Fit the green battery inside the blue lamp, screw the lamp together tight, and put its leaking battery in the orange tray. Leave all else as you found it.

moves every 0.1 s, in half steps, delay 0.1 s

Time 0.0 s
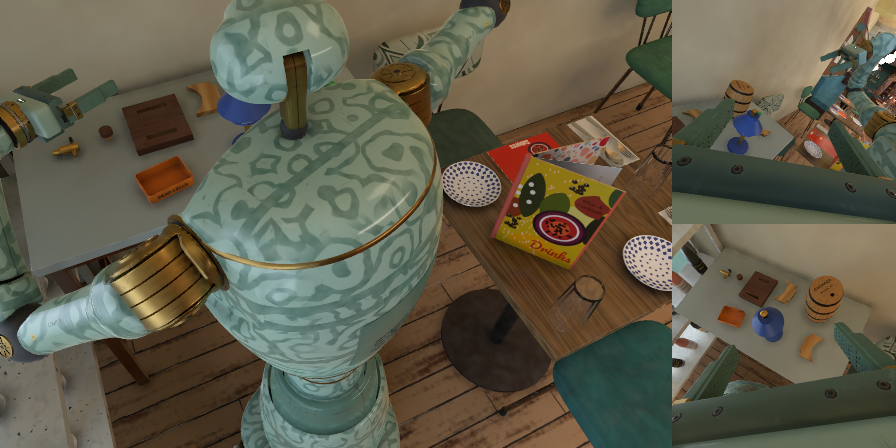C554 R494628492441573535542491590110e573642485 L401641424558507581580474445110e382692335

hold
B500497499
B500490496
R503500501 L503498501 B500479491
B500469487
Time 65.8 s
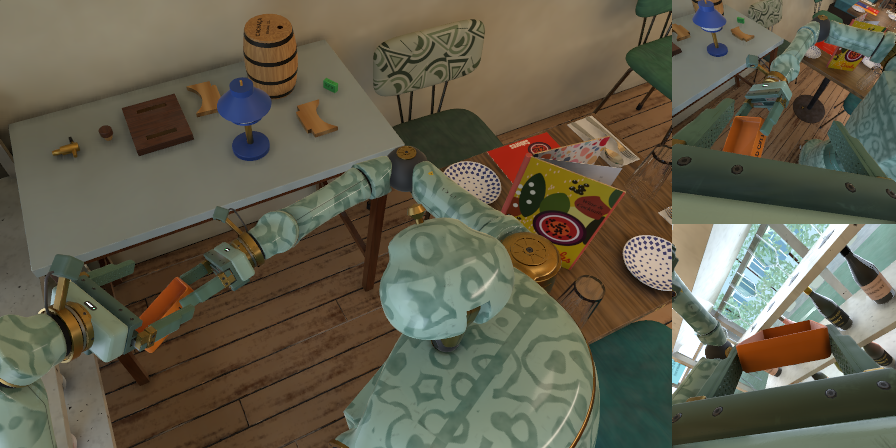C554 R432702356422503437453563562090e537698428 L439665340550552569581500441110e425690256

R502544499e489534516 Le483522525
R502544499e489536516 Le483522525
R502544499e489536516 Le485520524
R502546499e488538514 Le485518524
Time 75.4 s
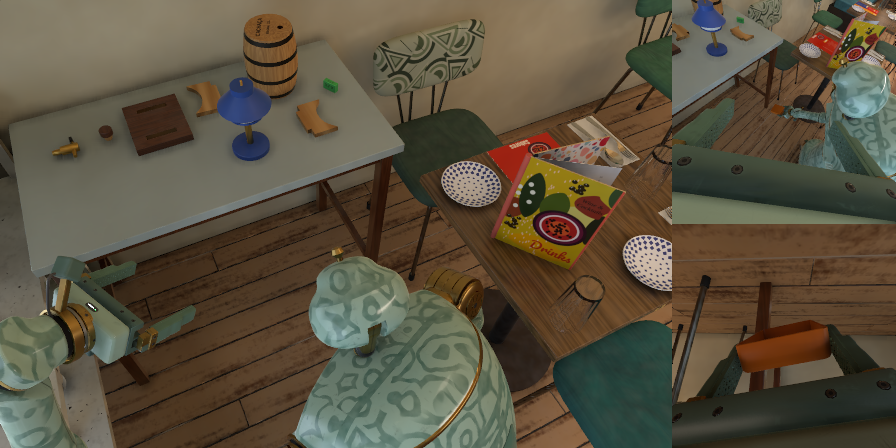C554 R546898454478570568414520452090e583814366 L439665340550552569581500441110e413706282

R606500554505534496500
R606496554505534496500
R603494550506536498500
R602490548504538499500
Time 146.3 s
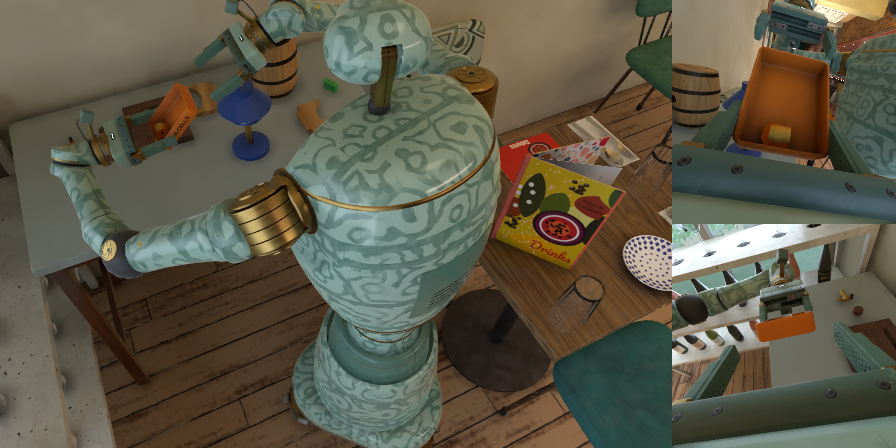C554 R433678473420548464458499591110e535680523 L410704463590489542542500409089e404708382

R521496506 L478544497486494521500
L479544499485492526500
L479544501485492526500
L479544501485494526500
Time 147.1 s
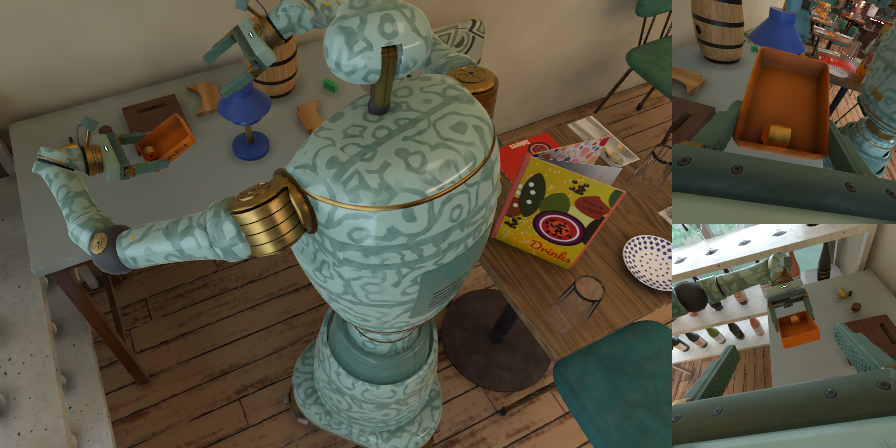C554 R437678475420548463458499591110e539680525 L400723462582529548551498414089e402702381

L477542499483492526500
L479542499484494528500
L479542499485494526500
L479542499487494523500
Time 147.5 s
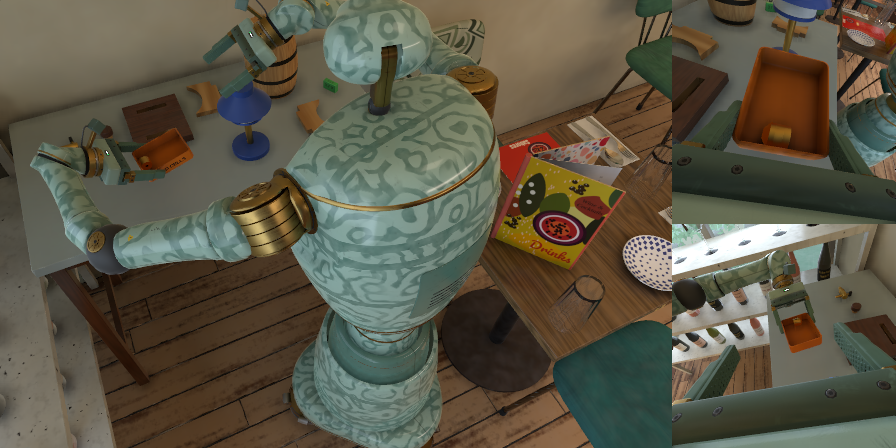C554 R437678475420548463458499591110e539680525 L395732462572550547555499417089e401700380

L480546498488494521500
L487548498490496516500
L493548498495496510500
L496544499497498505500
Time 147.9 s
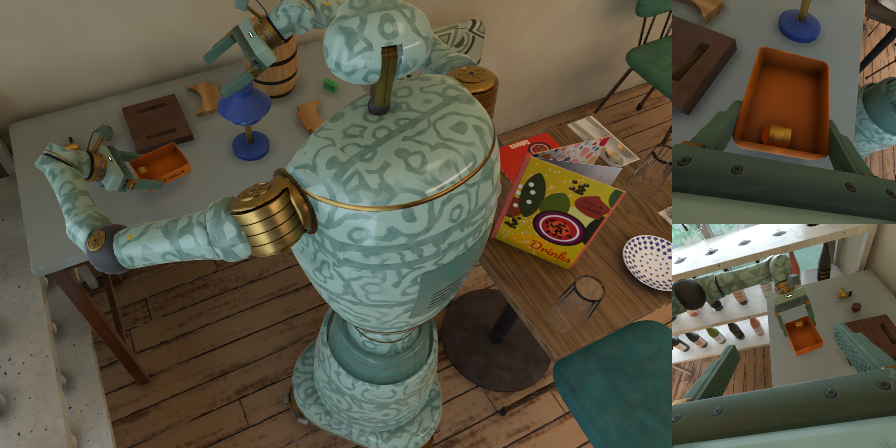C554 R437678475420548463458499591110e539680525 L391742462564563545558500419089e401701380

L497534499
L502524499
L502512499
hold
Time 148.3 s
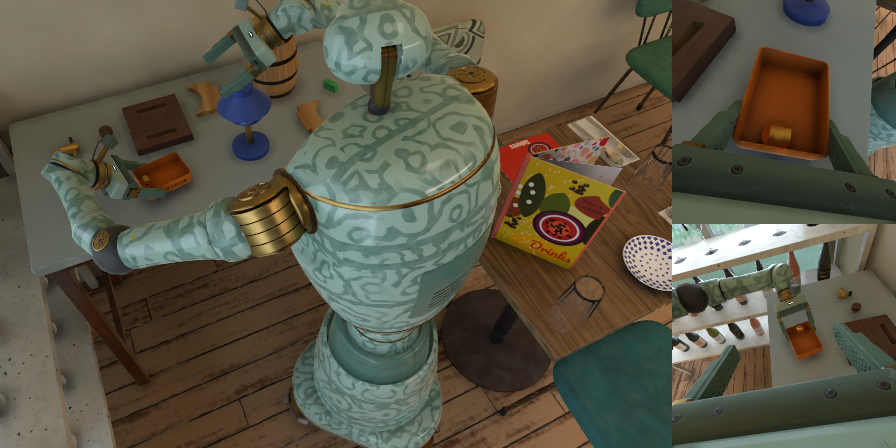C554 R437678475420548463458499591110e539680525 L391749462562564545559500419089e402703381

hold
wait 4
L500496500
hold
hold
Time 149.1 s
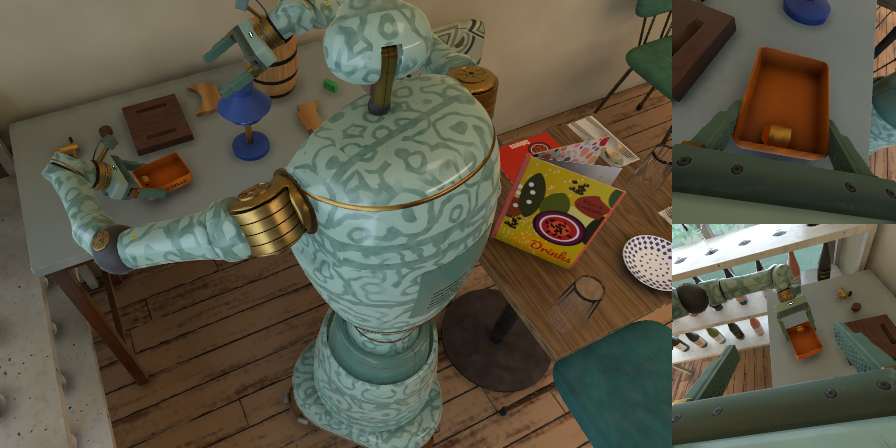C554 R437678475420548463458499591110e539680525 L391749462562564545559500419089e402703381

hold
L502500499
L502504499
L502508499
L502512499499500498500
L502514499
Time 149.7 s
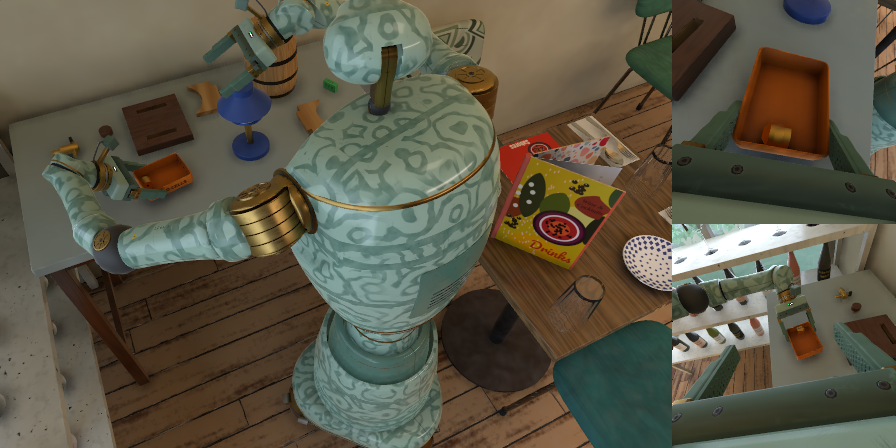C554 R437678475420548463458499591110e539680525 L391750462562564545559500419089e402703382

L502512499499500498500
L502508499
L502506499
hold
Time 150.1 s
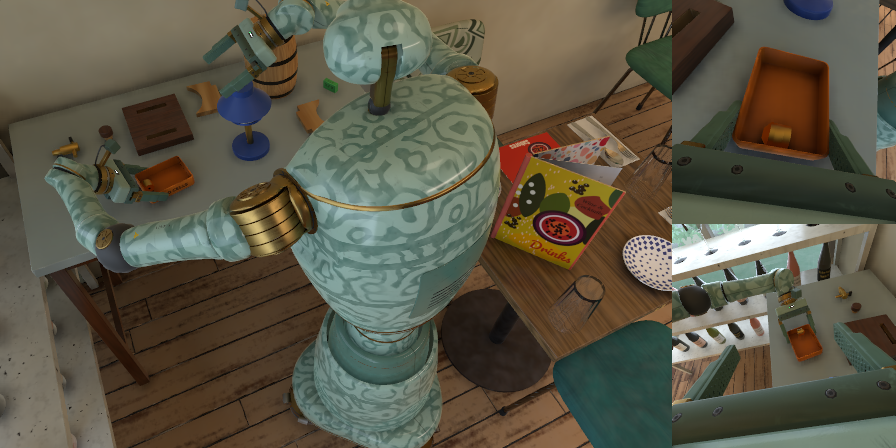C554 R437678475420548463458499591110e539680525 L391753462563563545559499419089e403704383

hold
L502502499500500500520
hold
L502498499
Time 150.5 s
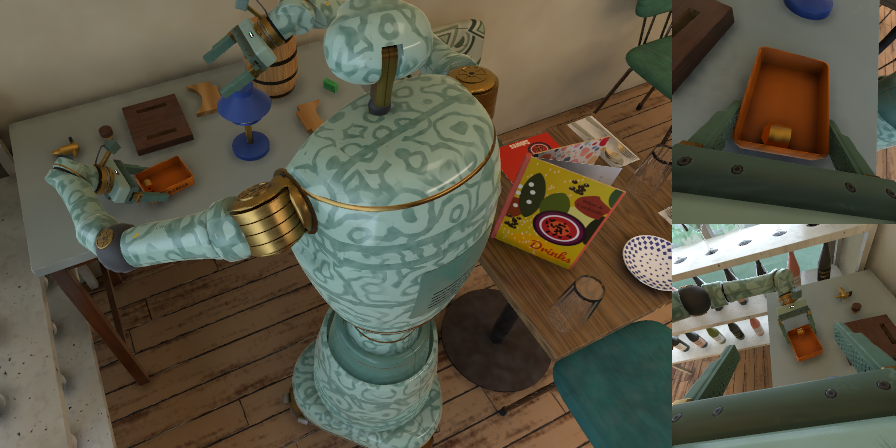C554 R437678475420548463458499591110e539680525 L391753462563563545559499419107e403704383

hold
hold
L499498498
L499492498
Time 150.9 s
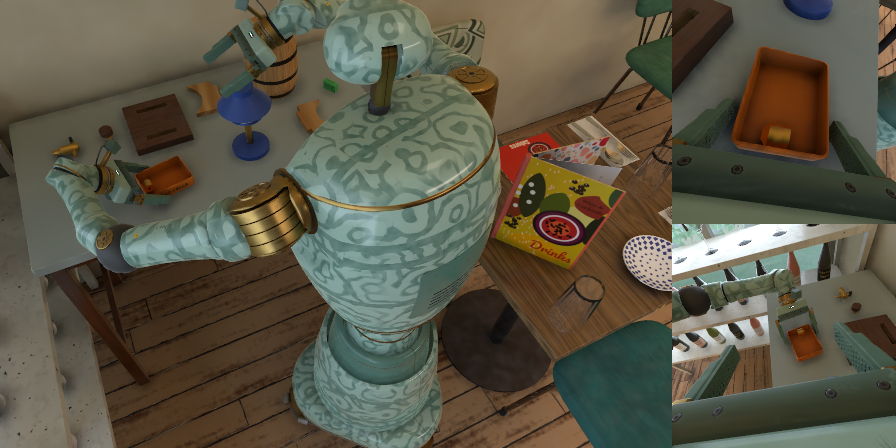C554 R437678475420548463458499591110e539680525 L392753462563563545559499419109e403704383

L500486500498500501500
L500482500494500506500
L497480499490500514500
L495484497486500521500
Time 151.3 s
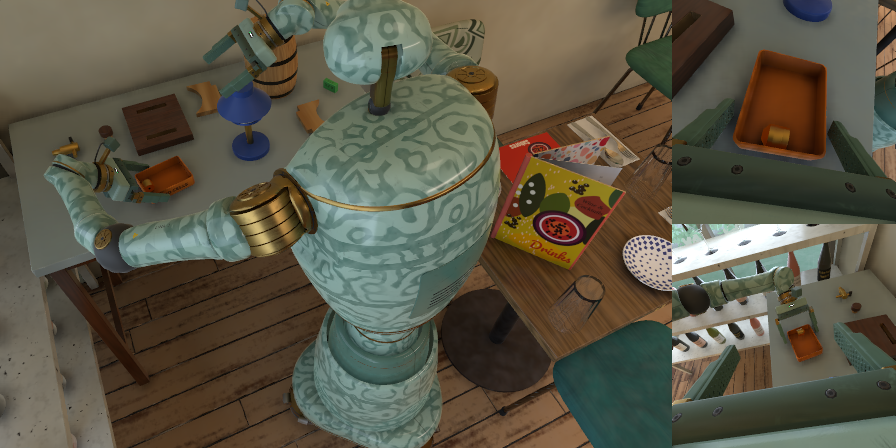C554 R437678475420548463458499591110e539680525 L391751462562565544559498419109e402703382

L495488497482500527500
L495492497478500530500
L493492498477500533500
L493492498477500533500
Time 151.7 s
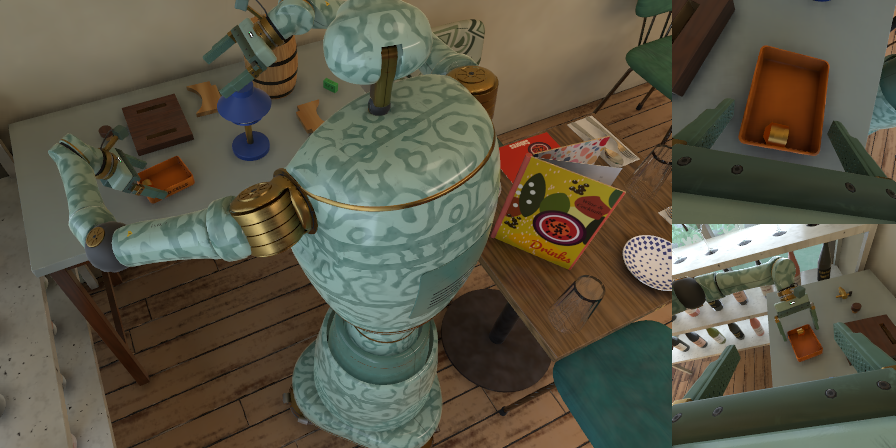C554 R437678475420548463458499591110e539680525 L390748462551578536559499419109e400699380

L492490496476500531500
L492490496478500530500
L492490496479500532500
L492490496478500530500
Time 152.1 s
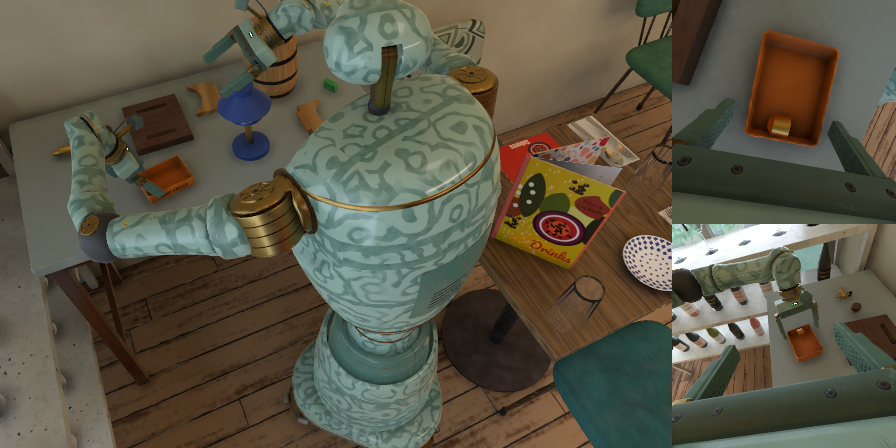C554 R437678475420548463458499591110e539680525 L388747461529594521559500419109e398693382

L493490498480500528500
L495492497484500522500
L497494497490500514500
L499496498494500508500
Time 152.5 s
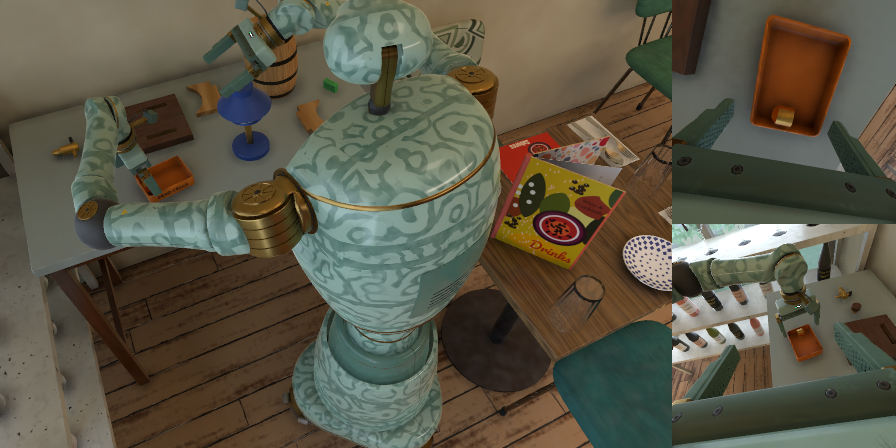C554 R437678475420548463458499591110e539680525 L387745461509599507559500419109e398689386

hold
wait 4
L500500500
hold
hold
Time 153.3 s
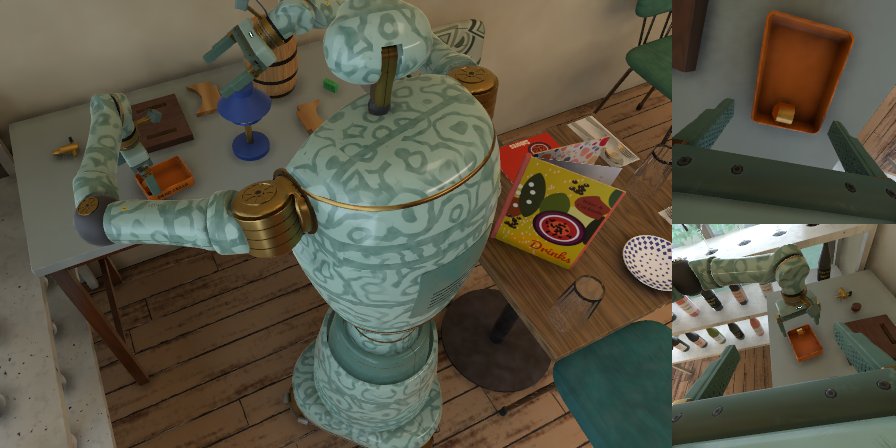C554 R437678475420548463458499591110e539680525 L386745460506600505559500419109e397688387

L501500497
Le502508499
hold
hold
L500500500499500498460
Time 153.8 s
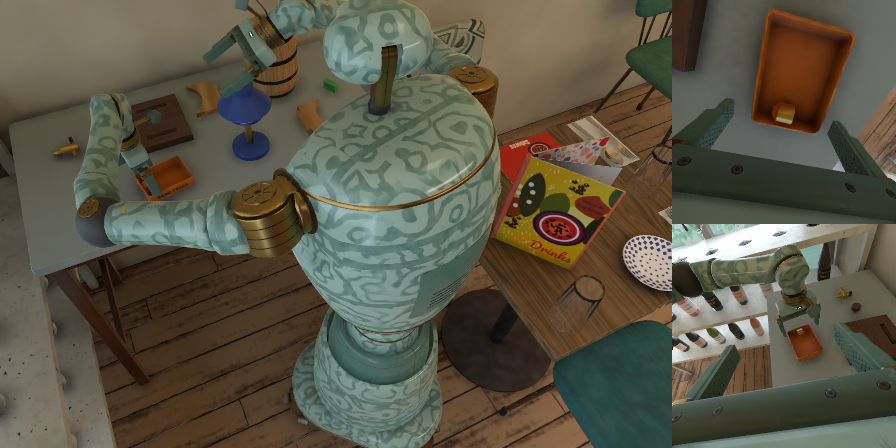C554 R437678475420548463458499591110e539680525 L386745460506600505559500419109e398689387

L499500498499500498460
L497498499499500498460
L497498499501500497460
L499498498501500497466
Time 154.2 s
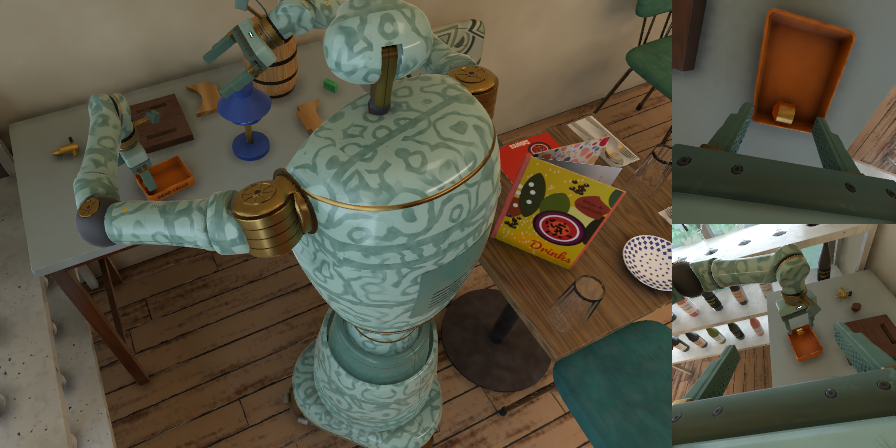C554 R437678475420548463458499591110e539680525 L386745460507600504559499419069e398689387

hold
L502502499
L502506499
L500512500
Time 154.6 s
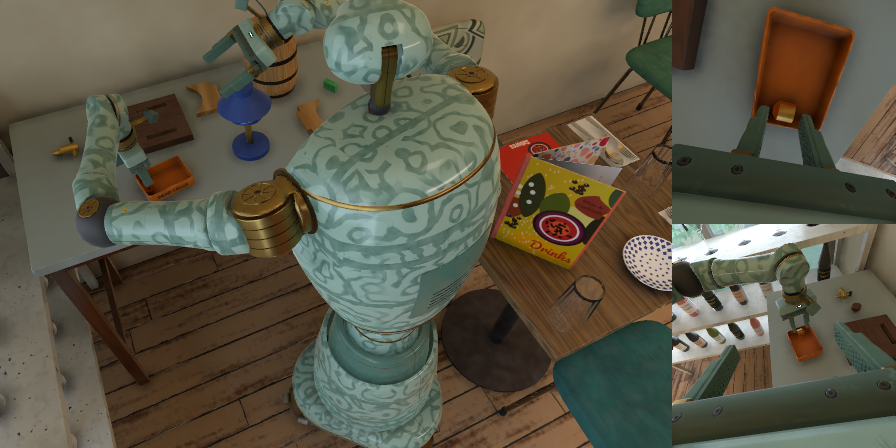C554 R437678475420548463458499591110e539680525 L386745460508600505559499419035e398689387

L500518500
L500522500
L500522500
L502520499
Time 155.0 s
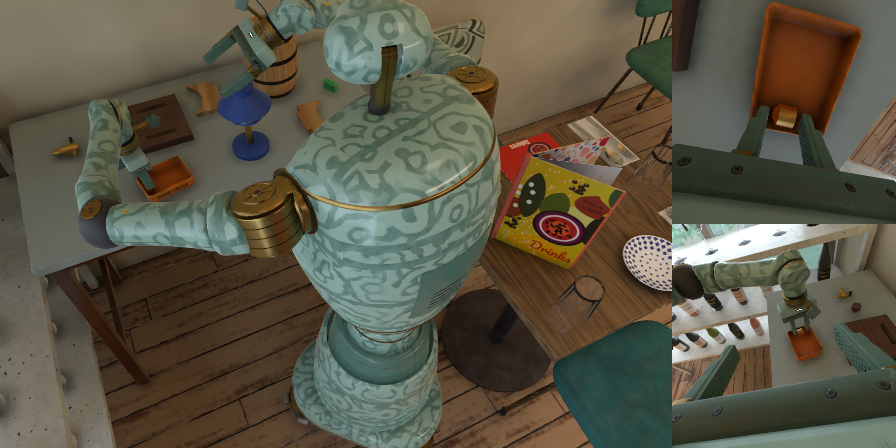C554 R437678475420548463458499591110e539680525 L386749460508600505559499419035e398691387

L502520499
L500514500
L500510500
hold
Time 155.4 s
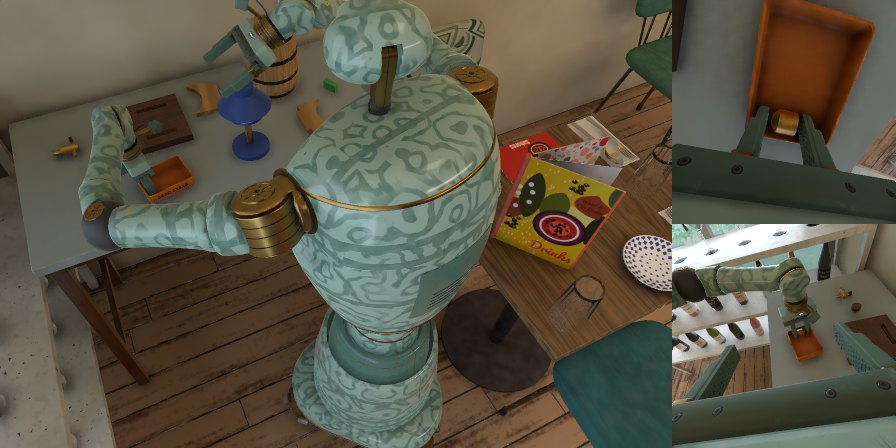C554 R437678475420548463458499591110e539680525 L386753460508600505559499419035e399693387

hold
hold
L501498497500500500464
hold
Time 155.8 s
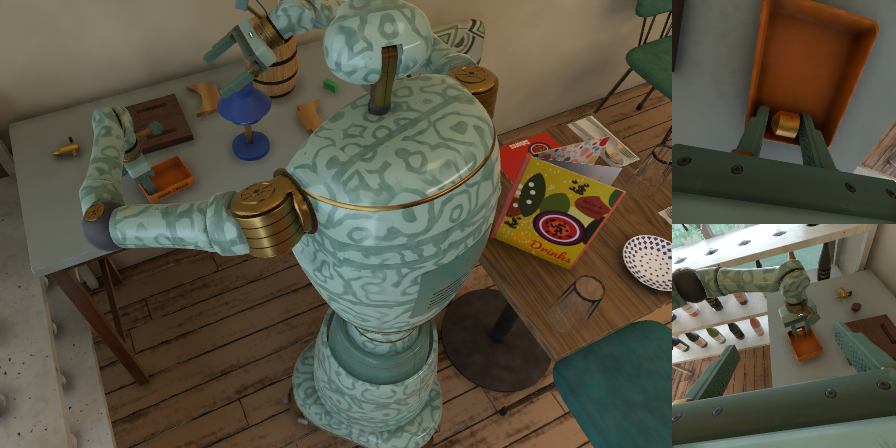C554 R437678475420548463458499591110e539680525 L386754460508600505559499419035e399693387

hold
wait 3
L501494502
L503486501
L504470501
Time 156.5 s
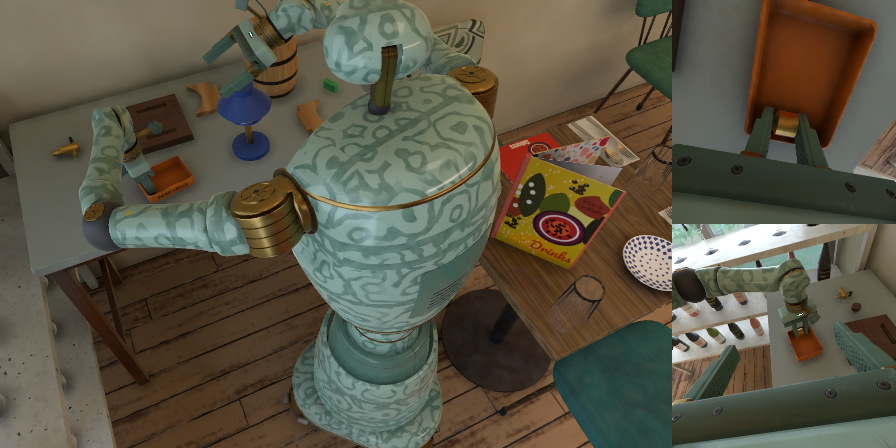C554 R437678475420548463458499591110e539680525 L386753460508600505559499419025e399693387

L507458502500496500500
L511454503498484501500
L518458505498472501500
L527470506498456501500
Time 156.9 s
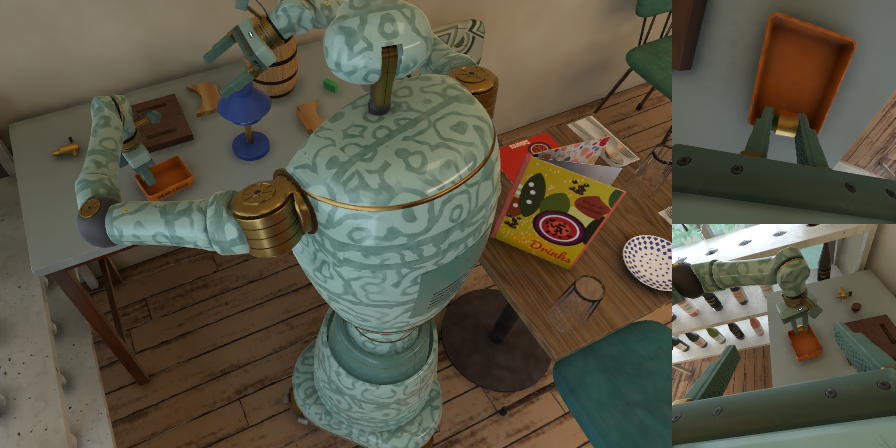C554 R437678475420548463458499591110e539680525 L388745461507600505565499424025e398690387

L536482507496444501500
L540490508496436501500
L542492507496434501500
L542492507498432501500e507522508
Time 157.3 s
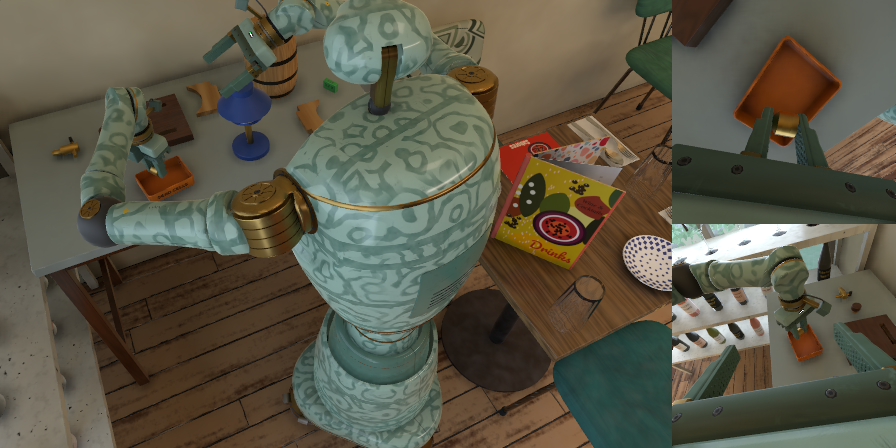C554 R437678475420548463458499591110e539680525 L395742462504600505590499456025e398690387

L542490507498432501500e508520512
L541492510498432501500e504506513
L541492510498434501500e501494515
L543494509498434501500e501492515
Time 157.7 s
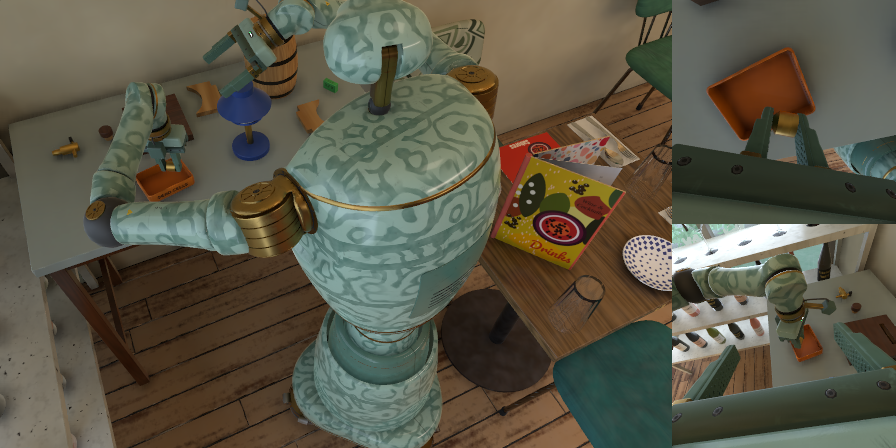C554 R437678475420548463458499591110e539680525 L403740464500600505600499503025e399693389

L542496507500434500500e501492515
L540500508501432502500e501492516
L540504508501432502500e502496518
L540506508501432502500e503496522
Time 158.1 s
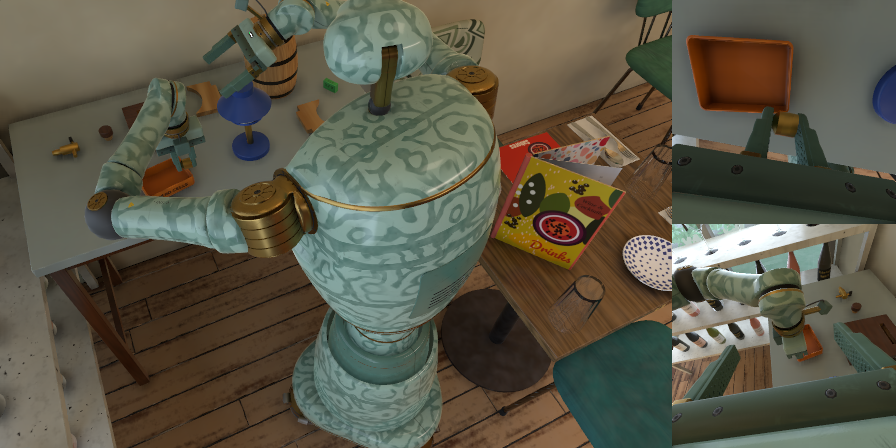C554 R437678475420548463458499591110e539680525 L412740466497600504587501549025e399692393

L542510507501432502500e505498522
L542516507501434502500e507502523
L542520507503434501500e508500525
L539524508503436501500e507500523
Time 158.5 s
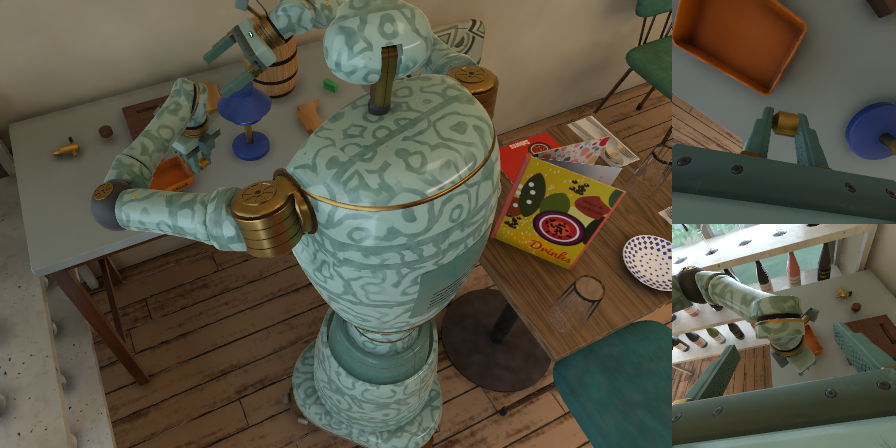C554 R437677475420548463458499591110e539680525 L421743468494600502554502584025e401691397

L534524508503442501500e507498523
L527520504503458501500e506498519
L518514503503472501500e504500511
L509506501500486500500
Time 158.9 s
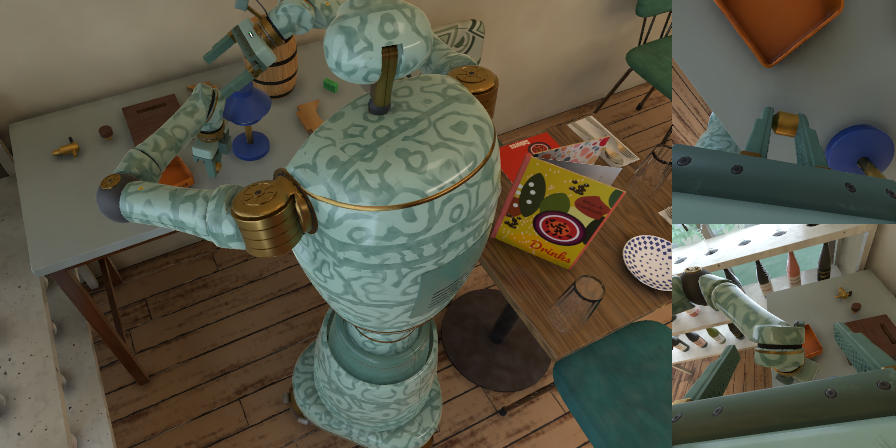C554 R437678475420548463458499591110e539680525 L427748469491600501521501598025e402691402

hold
hold
hold
L499508498503500501500
L499520498
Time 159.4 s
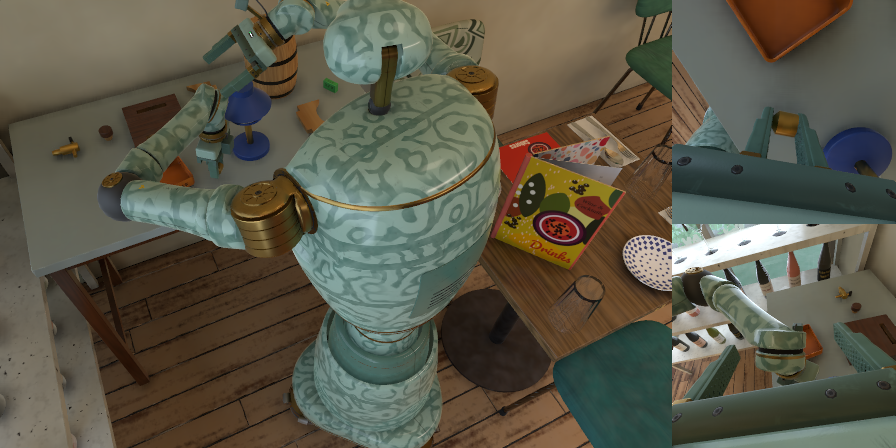C554 R437678475420548463458499591110e539680525 L428748469491600501517501599025e402691403

L500528500
L500526500500498500500
L500520500
L500512500
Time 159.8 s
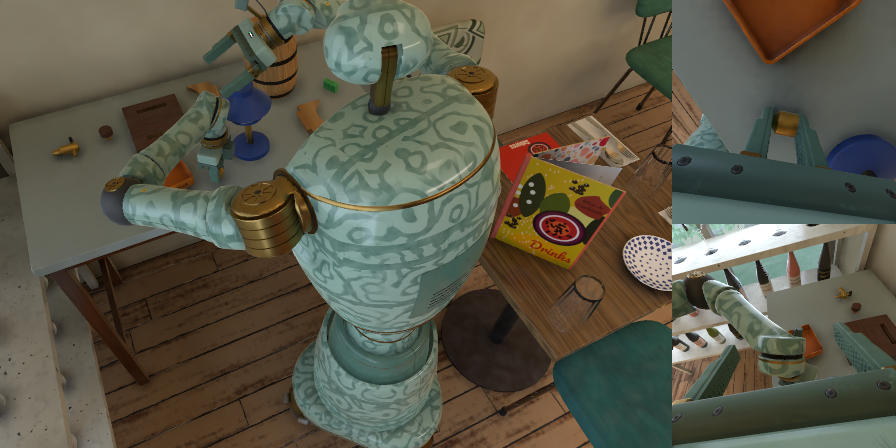C554 R437678475420548463458499591110e539680525 L427753469491600502516500599025e403694402

hold
hold
hold
R500500500500500500460 L500502500500500500523
R502500499500500500460
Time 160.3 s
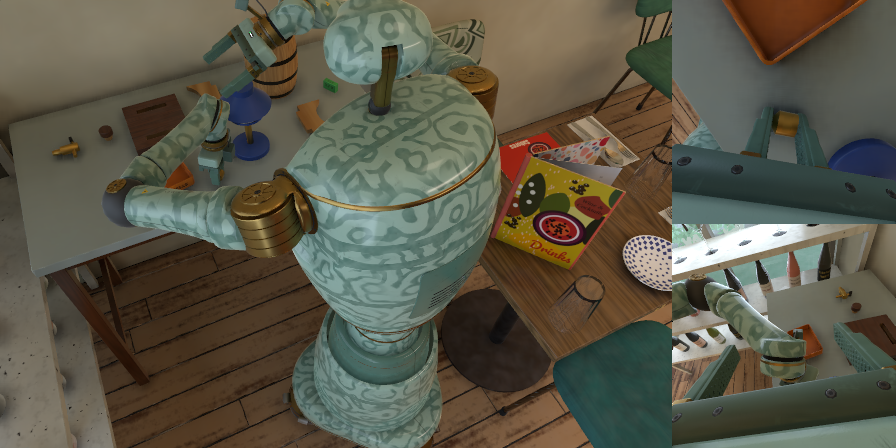C554 R437678475420548463458499591110e539680525 L427755469491600502516500599025e403695402

R502500499500500500460
R500498500500500500486 L501500497
R499498498
hold
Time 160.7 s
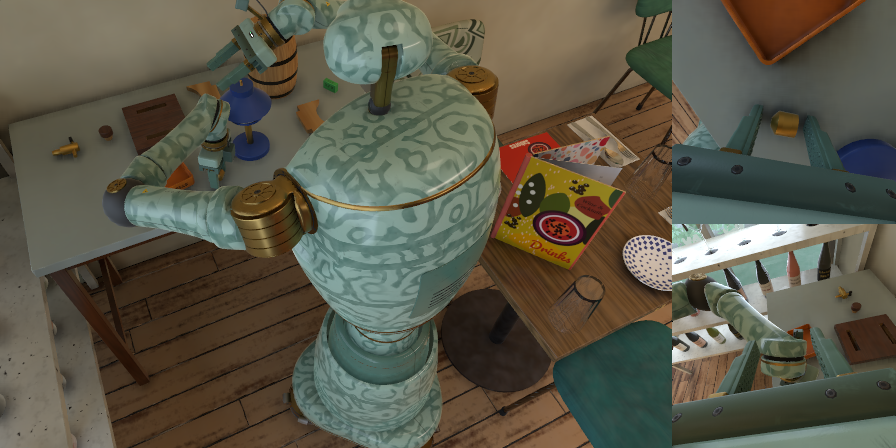C554 R437678475420548463458499591060e539680525 L427755469491600502516500599048e403695402

R503500503 L501498497
R505502515501500497500 L501492497
R511506532504498494500 L502478499
R516512554508498491500 L503458501
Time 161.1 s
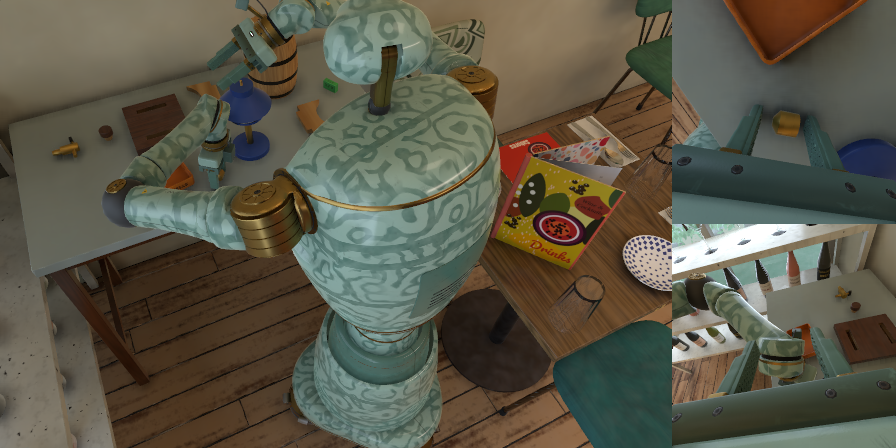C554 R437678476420548464458499591060e540680525 L427755469491600501516500599048e403695402

R524516574511498490500 L504448499503506501500
R529516583511496488500 L505446496506512500500
R534514590511496488500 L504456492513522500500
R534512590511496488500 L499474490519532500500
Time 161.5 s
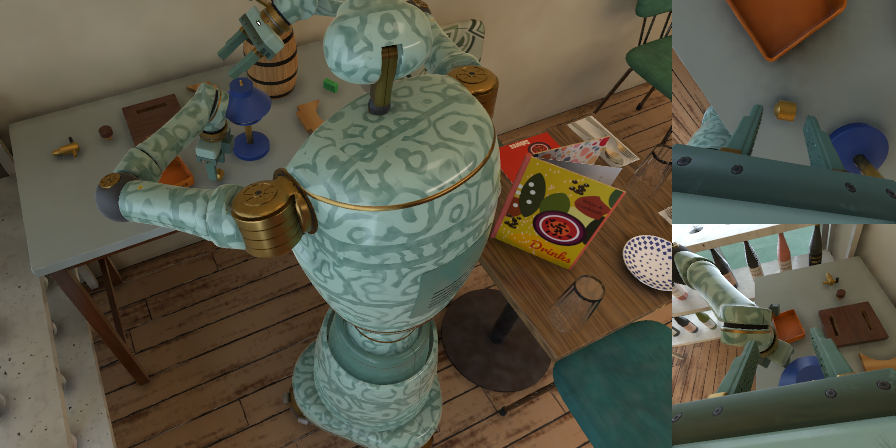C554 R441681490425556466456496590060e547677528 L428745469491599504520498598048e402690401

R534508586511498488500 L498490486521540501500
R534506577511498488500 L498498486524544503500
R529504562510498491500 L498498486525546506500
R522502541 L498500486526544508500
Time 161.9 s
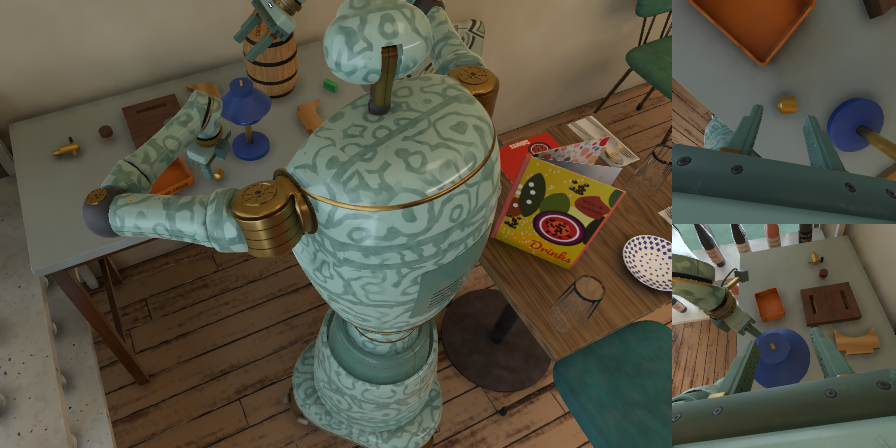C554 R448683508430565468454493588060e554674530 L428742467493598521545484588048e399690391

R512502523503500497500 L498500486526544508500
R505500509 L496500487528544510500
L496500487529542512500
L498502486528542514500
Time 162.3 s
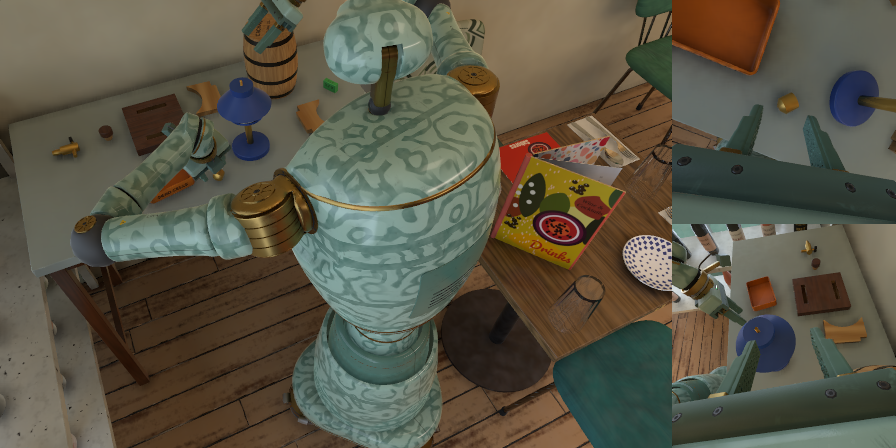C554 R451684514432567470453492588060e556672530 L427742464498591541572473564048e398691376

L496502489528540516500
L492502490529540518500
L491504490530538520500
L492504488530538522500
